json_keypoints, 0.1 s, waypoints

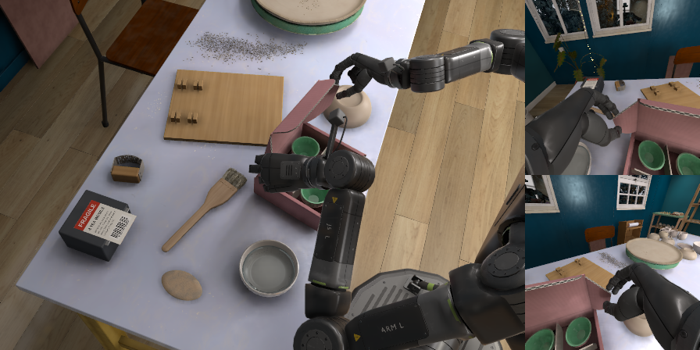R 505 -142 202, 44 40 -80, 79 -59 14, 20, tips 15 29 125, 24 64 126, 6 64 125, -10 40 66, -21 39 60. L 505 138 203, 40 -34 -85, -78 -61 -13, 20, tips 15 -30 124, 23 -64 125, 6 -64 125, -10 -40 66, -22 -39 60. Base. Camera 193 682 1114, 29 -47 -83, -82 -57 4
{"right": {"points": [452.6, -190.1, 298.7, 489.4, -130.2, 199.4, 521.2, -153.9, 205.0], "thumb": [15.0, 29.2, 124.5], "index": [23.6, 64.3, 125.5], "middle": [6.4, 64.2, 125.4], "ring": [-9.6, 40.1, 66.0], "little": [-21.4, 39.0, 59.7]}, "left": {"points": [456.9, 178.2, 304.9, 489.9, 125.9, 200.2, 521.0, 149.9, 205.5], "thumb": [14.6, -29.7, 124.3], "index": [23.5, -64.3, 125.5], "middle": [6.1, -64.4, 125.3], "ring": [-9.7, -40.2, 66.2], "little": [-21.6, -39.0, 60.1]}, "base": [0.0, 0.0, 0.000]}

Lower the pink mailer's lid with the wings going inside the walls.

{"right": {"points": [458.1, -180.8, 298.6, 497.7, -122.9, 199.8, 524.8, -143.2, 204.6], "thumb": [15.0, 35.2, 124.5], "index": [23.6, 59.3, 125.5], "middle": [6.4, 59.2, 125.4], "ring": [-9.7, 40.1, 66.1], "little": [-21.2, 39.2, 59.1]}, "left": {"points": [462.6, 169.8, 305.0, 497.6, 119.2, 200.5, 524.6, 140.1, 205.2], "thumb": [14.6, -34.7, 124.3], "index": [23.5, -59.3, 125.5], "middle": [6.1, -59.4, 125.3], "little": [-21.4, -39.0, 60.2]}, "base": [0.1, -0.4, 0.000]}
